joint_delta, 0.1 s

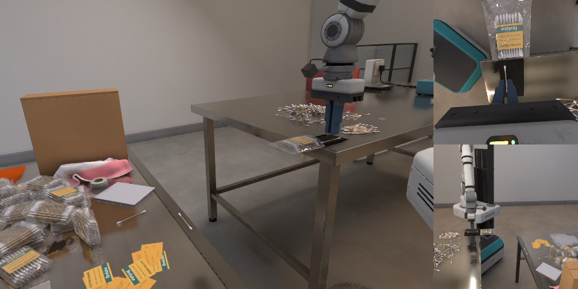R joints -51 24 126 0 30 96, 323 323 655, 0 0 -100, 71 70 0, 5. Torso joints 261. Camera -372 421 838, 91 26 -31, 26 -96 -4

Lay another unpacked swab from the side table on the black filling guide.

R477472476500551515502
